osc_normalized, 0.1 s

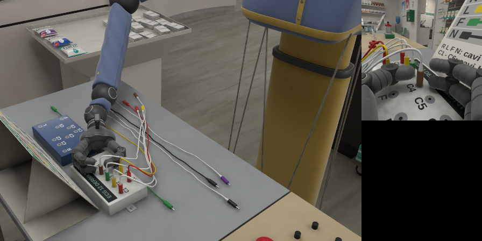R 822 -171 71, 59 81 -4, 81 -59 0, 21, tips 0 -22 159, 15 21 160, -15 22 160. Base. Camera 1382 607 836, -64 -55 -54, -67 75 3

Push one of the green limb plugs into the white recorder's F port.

[-0.014, -0.019, 0.008, 0.000, 0.000, 0.000, 0.73, 0.000, 0.000, 0.000, 0.000, 0.000, 0.000, 0.000, 0.000, 0.000, 0.000, 0.000, 0.000]
